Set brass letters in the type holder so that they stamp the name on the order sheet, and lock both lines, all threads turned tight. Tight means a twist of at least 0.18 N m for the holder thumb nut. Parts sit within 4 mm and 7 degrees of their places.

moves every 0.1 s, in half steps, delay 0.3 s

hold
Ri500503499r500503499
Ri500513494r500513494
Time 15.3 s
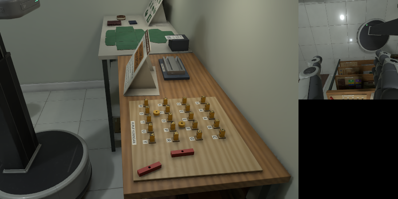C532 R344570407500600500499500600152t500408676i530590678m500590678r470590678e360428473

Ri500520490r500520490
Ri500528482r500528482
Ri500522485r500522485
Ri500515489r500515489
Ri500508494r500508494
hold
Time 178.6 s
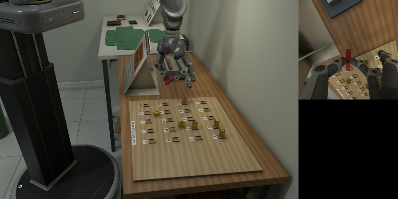C532 R525610485500600499592500461009t500482676i530595677m500515678r470597676e479453478

R521500609501482498500
R521500609501482498500
R520500606500480500500
R520500606500480500500
R521498609501482498500
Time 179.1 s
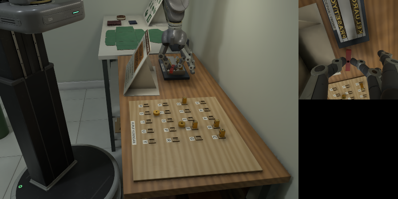C532 R531610515500600500597500477009t500482676i530595677m500515678r470597676e481458494

R522498607501482498500
R520500604500482500500
R519502597500484500500
R517502587501486498500
R511504559501490498500
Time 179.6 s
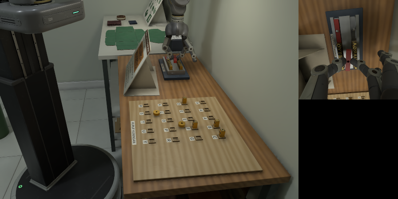C532 R537610545500600500600500496009t500482676i530595677m500515678r470597676e481467510

R505504534501494498500
R504504513
R503504504503498499500
R498506499
hold
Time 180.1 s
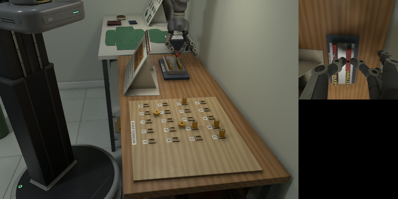C532 R541611565500600499600500507009t500482676i530595677m500515678r470597676e481477520

R498502499
hold
hold
R501500498
hold
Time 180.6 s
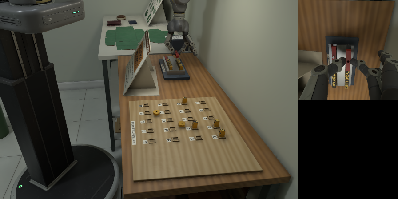C532 R541612566500600500600500508009t500482676i530595677m500515678r470597676e482477520

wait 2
R500502500
R501504498
R501504498
R501504498
R500508500
R500510500
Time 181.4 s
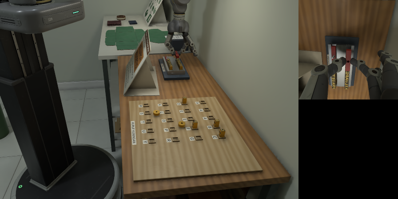C532 R541613565500600500600500508009t500482676i530595677m500515678r470597676e482478520

R500512500
R500514500
R498514499
R499512497
R501508498
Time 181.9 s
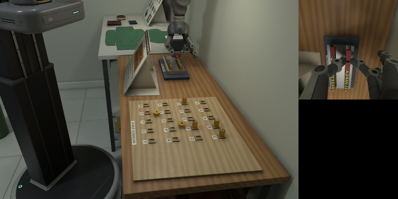C532 R541615565500600500600500508009t500482676i530595677m500515678r470597676e482480520

R501504498
hold
hold
Rt500505498m500491497
Rt500501500m500499500
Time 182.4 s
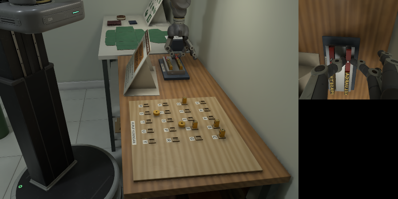C532 R541617565500600500600500508009t500482676i530595677m500515678r470597676e483482521

R501500498t500498500m500501500
R499494497t500497500m500503500
R499476497t500496500m500503500
R499456493500502500500t500492500i500508496m500508500r500508496
R496458460500512500500t500488500i500517491m500512500r500516491
R493470420500524500500i500519489r500520487
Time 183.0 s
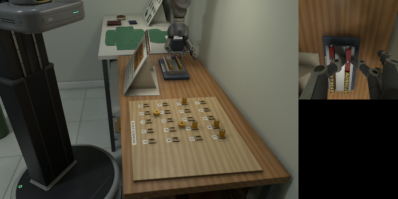C532 R541617565500600500600500508014t500480676i530595677m500517678r470597676e483481520

R490484399500528500500i500516490r500516488
R489494394499530502500i500511492r500510492e503460445
R484500394499532502500i500510492r500508493
R481500394499530502500i500507493r500508493
R477500394499530502500i500505495r500509492
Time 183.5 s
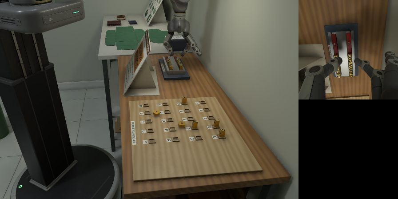C532 R540608551501600500600499493037t500469676i530613666m500529678r470614666e481469513

R474500395500532500500i500503497r500507494
R472498396500530500500i500505496
R469500397499530502500r500505496
R469500397499530502500r500503497
R468500399500530500500
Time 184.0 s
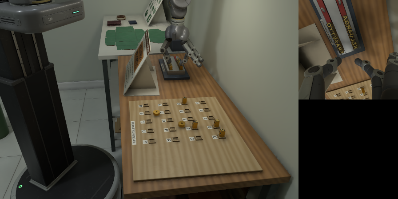C532 R534609521501600500593500464039t500468676i530620661m500530678r470621660e481459499

R468500399500530500500
R469498397499530502500
R469500397499530502500
R470500400500530500500
R468500399500530500500
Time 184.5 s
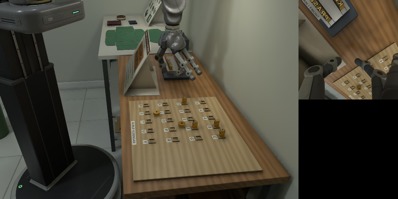C532 R526608493501600500579500439039t500468676i530625657m500530678r470625657e478453485

R466500398500530500500
R469502397499532502500
R470504400499530502500
R472520410500526500500
R476534423500522500500
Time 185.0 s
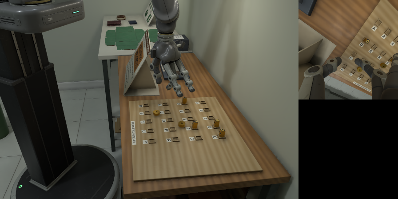C532 R517608465500600500558500418039t500468676i530625657m500530678r470625656e476449469

R486540453500514500500
R495538479498506499500
R497526496
R500512500
R500506500
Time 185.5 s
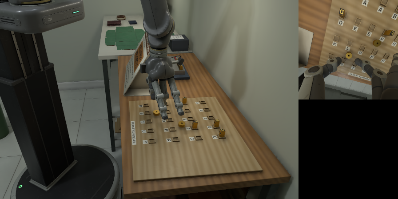C532 R510615443500600501538501407039t500468676i530625657m500530678r470625656e475454454

R500504500
hold
hold
R500500500
hold
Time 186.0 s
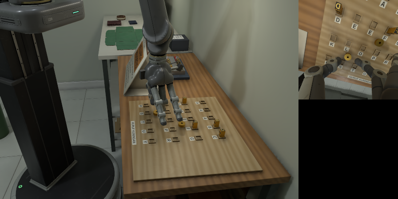C532 R510619442500600500537500407039t500468676i530625657m500530678r470625656e478457454

hold
R500514500t500505500m500494500
R500526500
R500526500
R500520500t500505500m500494500
R500512500t500505500m500494500
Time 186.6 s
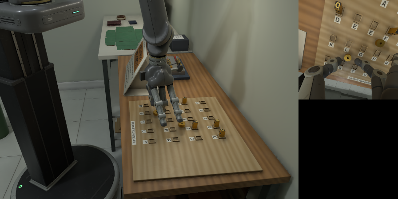C532 R510621442500600500537500407035t500469676i530625657m500528678r470625656e478458454

R500506500
Rt500505500m500494500
Rt500501500i500499501m500497499r500499501
Rt500504498i500497503m500491496r500496504
Rt500508497i500493506m500486494r500493506
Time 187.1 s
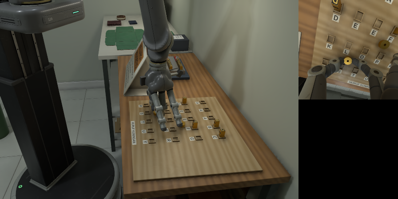C532 R510625442500600500537500407022t500476676i530625657m500521679r470625656e480462453

R500488500t500509496i500492507m500485494r500493506
R500472500t500510497i500492507r500492506
R504446506500498500500i500492506r500492506
R508430520500494500500i500492506r500492506e470446519
R526440551500484500500i500493505r500492505e479456537
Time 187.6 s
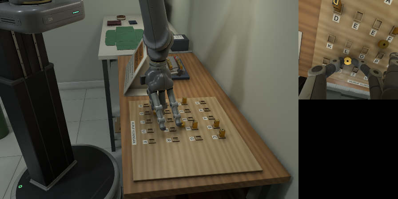C532 R510623442500600500537500407019t500476675i530619662m500518677r470619662e480461453

R537462581501474503500i500493505r500492505
R546482599499470502500i500496503r500492505
R545494603499468502500i500498501r500492505
R535500605500468500500r500493504
R525500606500468500500
